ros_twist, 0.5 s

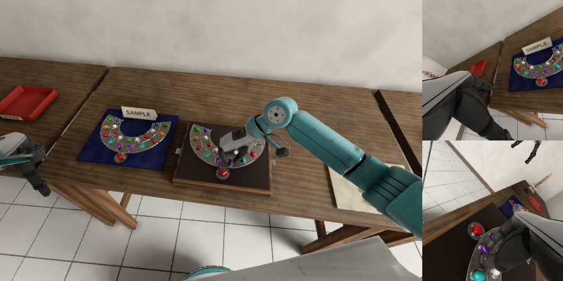R 436 -144 51, 1 1 -100, 20 98 1, 6, tips 15 30 124, 16 60 126, 7 43 72. L 412 302 199, 2 1 -100, -94 -34 -2, 96, tips 15 12 123, 21 -106 124, 4 -106 125. Base. Head -12 53. Camera 122 -15 593, 59 -13 -80, -21 -98 0

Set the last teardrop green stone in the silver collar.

right_twist: {linear: {x: -0.011, y: -0.024, z: 0.047}, angular: {x: 0.00, y: 0.00, z: -0.27}}
right_gripper: {position: 0.010}
right_thumb: {thumb_x: 0.000, thumb_y: -0.004, thumb_z: 0.000}
right_index: {index_x: -0.002, index_y: 0.008, index_z: 0.000}
right_middle: {middle_x: 0.000, middle_y: 0.000, middle_z: 0.004}
left_twist: {linear: {x: 0.000, y: 0.000, z: 0.000}, angular: {x: 0.00, y: 0.00, z: 0.00}}
left_gripper: {position: 0.096}
left_thumb: {thumb_x: 0.000, thumb_y: 0.000, thumb_z: 0.000}
left_index: {index_x: 0.000, index_y: 0.000, index_z: 0.000}
left_middle: {middle_x: 0.000, middle_y: 0.000, middle_z: 0.000}
cmd_vel: {linear: {x: 0.000, y: 0.000}, angular: {z: 0.000}}
head: {pan: 0.00, tilt: 0.00}
